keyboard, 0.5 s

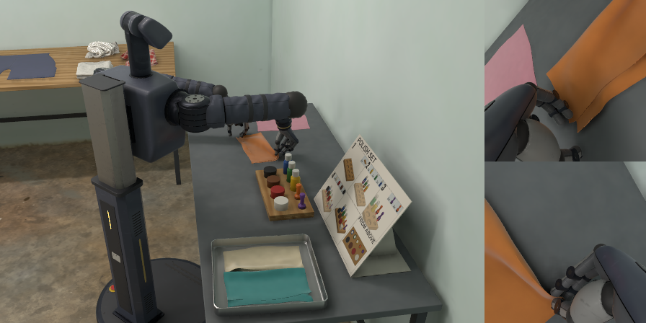R 147 1046 1861, -36 91 -19, 73 40 56, 0, tips 17 33 124, 24 45 124, 6 43 124, -10 43 56, -22 42 51. L -40 1049 2052, -17 98 6, -96 -16 -22, 37, tips 15 -21 125, 24 -74 125, 7 -73 125, -10 -41 66, -21 -39 59. Base. Camera 1070, -1 50 86, 100 1 0

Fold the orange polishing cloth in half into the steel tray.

L> a4 s1 x2 index 0 1 0
